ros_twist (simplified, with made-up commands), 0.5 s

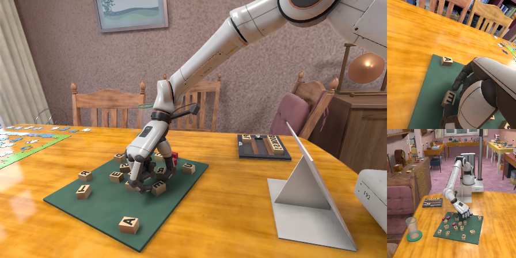R 695 -65 27, -15 8 -98, 48 88 0, 21, tips 24 36 154, 24 97 156, 9 62 105, -14 57 94, -30 55 85. Base. Camera 471 361 376, 23 -91 -35, -97 -23 -4

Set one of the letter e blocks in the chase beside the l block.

twist: {linear: {x: 0.000, y: 0.000, z: -0.002}, angular: {x: 0.00, y: -0.01, z: 0.00}}
gripper: {position: 0.014}
thumb: {thumb_x: 0.000, thumb_y: 0.011, thumb_z: -0.001}
index: {index_x: 0.000, index_y: -0.010, index_z: -0.001}
middle: {middle_x: 0.000, middle_y: 0.000, middle_z: 0.000}
ring: {ring_x: 0.000, ring_y: 0.000, ring_z: 0.000}
little: {little_x: 0.000, little_y: 0.000, little_z: 0.000}
cmd_vel: {linear: {x: 0.000, y: 0.000}, angular: {z: 0.000}}
